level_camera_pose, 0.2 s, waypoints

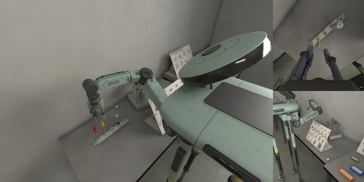R -268 639 561, 1 100 0, 100 -1 0, 33. Base. Camera 862, -3 61 79, 100 4 0
R433660390501600500600499500033 B500500500

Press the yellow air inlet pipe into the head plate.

R433660390500600500600500500033
